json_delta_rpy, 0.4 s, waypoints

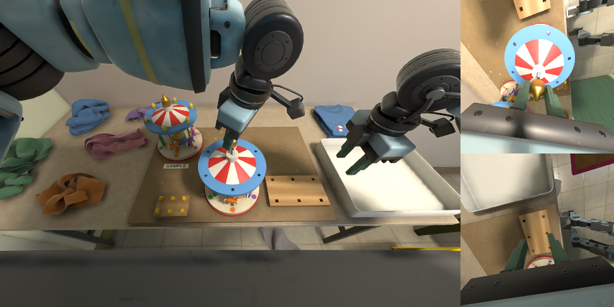R 404 -299 213, 0 0 -100, -100 -1 0, 43. L 429 -3 270, 10 21 -97, -88 48 1, 29. Base. Head 0 51. Camera 177 0 533, 62 0 -78, 0 -100 0

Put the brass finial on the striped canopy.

{"right": {"position": {"x": -0.1, "y": 0.2, "z": 0.1}}, "left": {"position": {"x": -0.9, "y": -0.9, "z": -1.8}, "rotation": {"roll": 0.0, "pitch": -0.2, "yaw": -0.1}, "grip": 0.14}}
